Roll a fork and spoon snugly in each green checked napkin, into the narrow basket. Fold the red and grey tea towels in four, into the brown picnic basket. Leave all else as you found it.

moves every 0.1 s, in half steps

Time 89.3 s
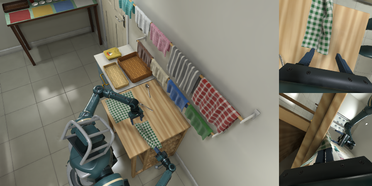C554 R542872389443500582448423463004e526857288 L508860432512597477412500453070e432810473

R501502501480500530500
R503502500481500529500
R500502500481500529500
R500502500478500529500
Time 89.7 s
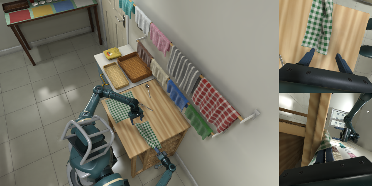C554 R542873389443499582466409476004e527856288 L508860432512597477412500453070e432810473

R501502501478500529500
R501502501478500529500
R501502501480500530500
R500502500480500530500
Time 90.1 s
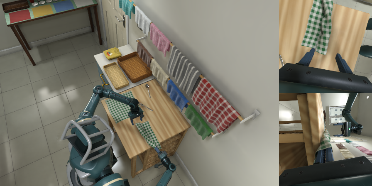C554 R543873389443500582488401491004e528855288 L508860432512597477412500453070e432810473

R500502500481500526500
R500500500488500516500
hold
hold
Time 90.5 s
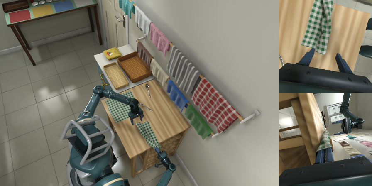C554 R543873389443500582497400498004e528854288 L508860432512597477412500453070e432810473

hold
R501502496500498500500
R500506492500496500500
R497508492500494500500
R497510492500494500500
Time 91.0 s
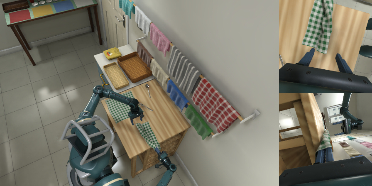C554 R543874388441500581497400498004e528854289 L508860432512597477412500453070e432810473

R497510492
R498506493500496500500
hold
hold
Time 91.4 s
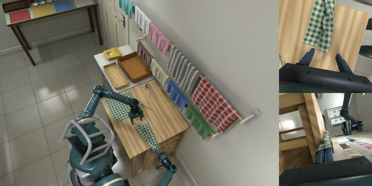C554 R542875387438500579498400498004e528854289 L508860432512597477412500453070e432810473

R500502500
hold
hold
hold
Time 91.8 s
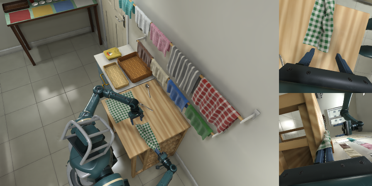C554 R542875387438500579498400498004e528854289 L508860432512597477412500453070e432810473

R500502500500500500510
R500500500500500500504
R500500500500500500506
hold
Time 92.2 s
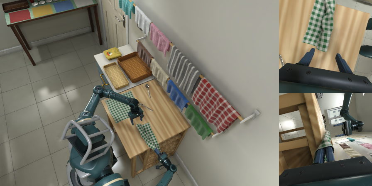C554 R542876387438499579498400498007e528854289 L508860432512597477412500453070e432810473

R501500499
R503500497
R507500493
R508500488
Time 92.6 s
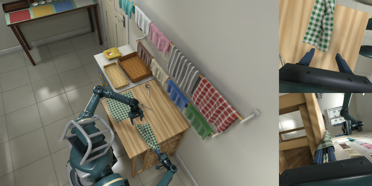C554 R543876386439499579498400498013e528854289 L508860432512597477412500453070e432810473

R511500486
R511500486
R510500490
hold
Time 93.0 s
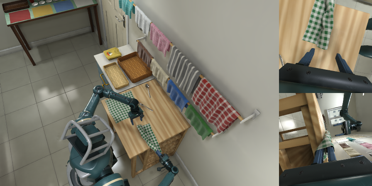C554 R545876383439499579498400498013e529854288 L508860432512597477412500453070e432810473

hold
hold
hold
L505502491501500501495
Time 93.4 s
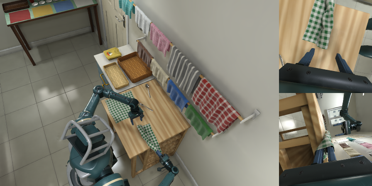C554 R545876383439499579498400498013e529854289 L508860432512597477412500453070e432810473

R497500503 L514504480504500501500
R495500506 L523506464506500503495
R493500507 L531506452504500501495
R493500507 L537508444503500503500
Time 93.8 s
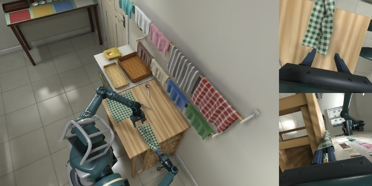C554 R544876384438499579498400498013e529854289 L512861425511597480412500453060e440811471

R492500509 L539510441503500503495
R493500510 L539512438504500501500
R495500509 L537514444504500501495
R495500506 L527514457504500501500
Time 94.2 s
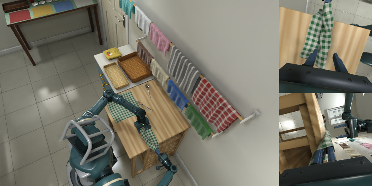C554 R543876386439499579498400498013e528854289 L519863414509598482412500453050e453812465

R496500504 L519514468504500501495e533496479
L511516483
L505520491500500500495
L503522494
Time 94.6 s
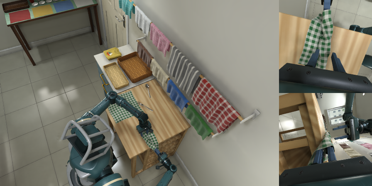C554 R542876386438499579498400498013e528855289 L523867408508598485412500453040e458812461

L501518499500500500495
hold
L500502500500500500495
L500500500
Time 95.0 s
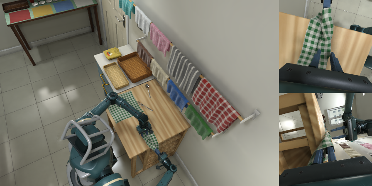C554 R542876386439499579498400498013e528855289 L523870407508598485412500453030e458813461

L500500500500500500495
hold
L500500500500500500495
hold
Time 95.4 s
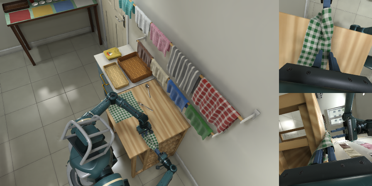C554 R542876386439499579498400498013e528855289 L523870407508598485412500453020e458813461

L500504500500500500495
L500508497
L500510497
L500510497500500500497
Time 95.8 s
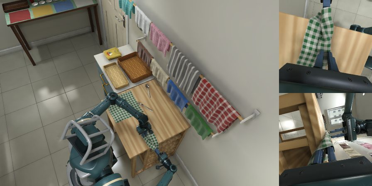C554 R542876386439499579498400498013e528855289 L523871407508598485412500453015e459814461

L499510499
L499508499
hold
L500502500
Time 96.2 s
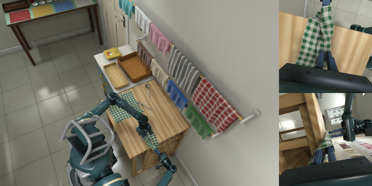C554 R542876386439499579498400498013e528855289 L523873407508598485412500453012e459815461

hold
hold
L500504500
L500508500
L500508500
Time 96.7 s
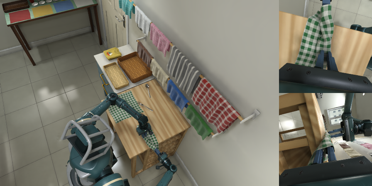C554 R542876386439499579498400498013e528855289 L523874407508598485412500453012e459815461

hold
hold
hold
L500504500
L500506500
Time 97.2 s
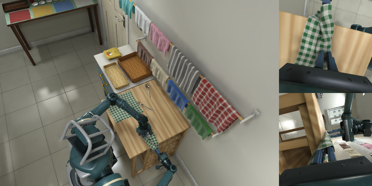C554 R542876386439499579498400498013e528855289 L523875407508598485412500453012e459816461

L500506500
hold
hold
hold
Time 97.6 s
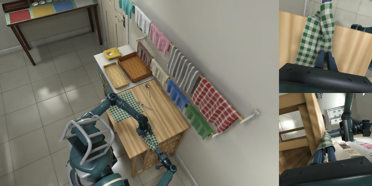C554 R542876386439499579498400498013e528855289 L523875407508598485412500453012e459816461

L500504500
L500508500
hold
hold
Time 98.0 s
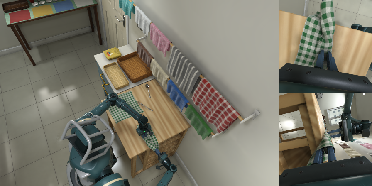C554 R542875386439499579498400498013e528855289 L523876407508598485412500453012e459817460

hold
L500506500
L500508500
L500508500
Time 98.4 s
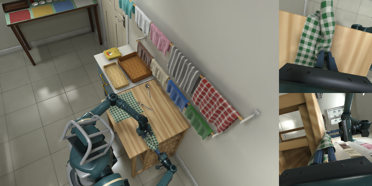C554 R542876386439499579498400498013e528855289 L523877407508598485412500453011e459817460

hold
hold
hold
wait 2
R503500497e506492497
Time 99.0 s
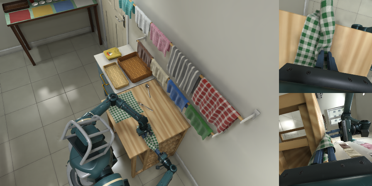C554 R542876386439499579498400498013e528855289 L523877407508598485412500453012e459817460

R507500493
R510500490
R508500488
R508500488
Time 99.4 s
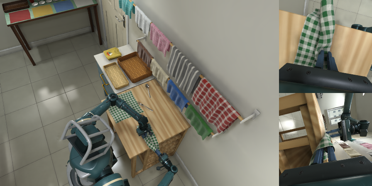C554 R544876385439499579498400498013e529853289 L523877407508598485412500453012e459817460

R508500491
R508500491
R508500491
R504502493
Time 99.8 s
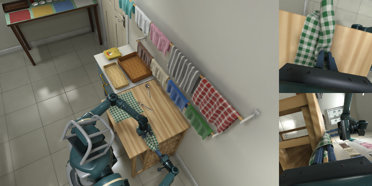C554 R545876383439499579498400498013e529853288 L523877407508598485412500453012e459817460

hold
R500500500
hold
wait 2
R505500494
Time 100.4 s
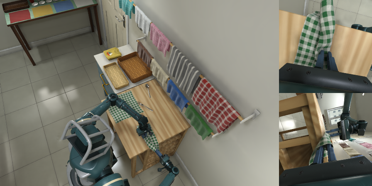C554 R546876382438499579498400498013e529853288 L523877407508598485412500453012e459817460

R510500487
R512500484
R511500486
R511500486
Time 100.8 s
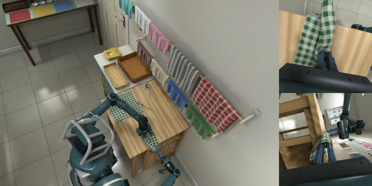C554 R548876379439499579498400498013e530852287 L523877407508598485412500453012e459817460

R512500484
R512500484
R512500487
R507502493
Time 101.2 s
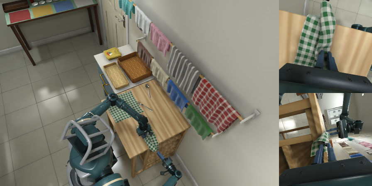C554 R551876376439499579498400498013e530852287 L523877407508598485412500453012e459817460

hold
hold
R500500500
hold
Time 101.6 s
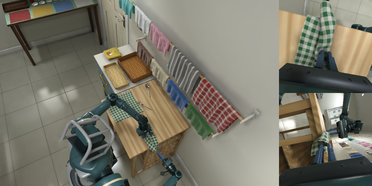C554 R551876376439499579498400498013e530852287 L523877407508598485412500453012e459817460

hold
R500500500503500494503
R500500500527500465500
R500500500550500435504
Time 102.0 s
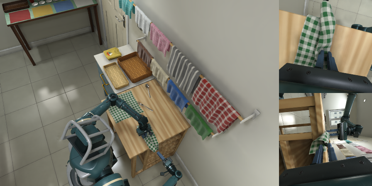C554 R551876376438500579481403485018e530852287 L523877407508598485412500453012e459817460

R499500501563500419500
R499500501567500415500
R500502500567498415500
R500500500565500416503
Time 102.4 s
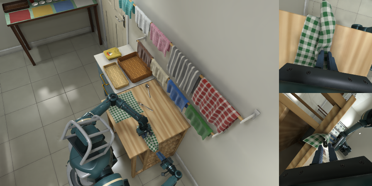C554 R551876376438500579433448447021e527855288 L523877407508598485412500453012e459817460

R499500501565500416500
R500500500567500415500
R500500500565500416500
R500500500567500415504
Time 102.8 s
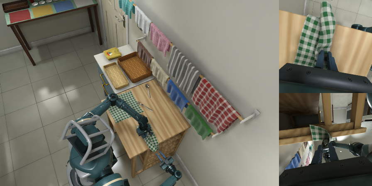C554 R551876376439500579423524440024e525859290 L523877407508598485412500453012e459817460

R500500500565500416500
R499500501565500416500
R499500501567500415500
R500500500567500415503e496504507
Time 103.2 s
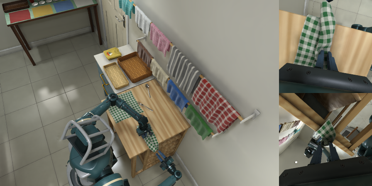C554 R551876376439500579459586469028e522861292 L523877407508598485412500453012e459817460

R500500500565500416500
R500500500565500416500
R500500500567500415500
R500500500567500415504
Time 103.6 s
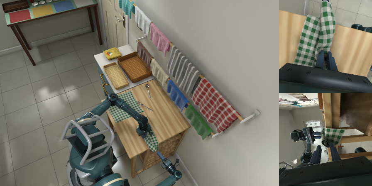C554 R551876376439499579519597515031e521862294 L523877407508598485412500453012e459817460

R499500501565500413500
R500500500564500415500
R500500500565500416500e499504504
R500500500567500417503
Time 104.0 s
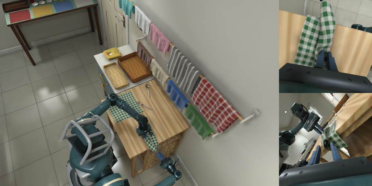C554 R551876376438500579567551553035e520864295 L523877407508598485412500453012e459817460

R500500500565500416500
R499500501565500416500
R500500500565500416500
R501500501567500415504
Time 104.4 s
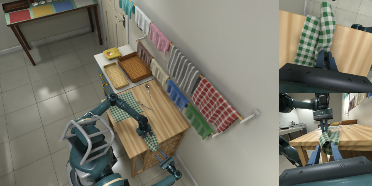C554 R551876376438500579576476560038e518865297 L523877407508598485412500453012e459817460

R500500500567500415500
R499500501567500415500e497502503
R500500500567500415500
R500500500563500422500
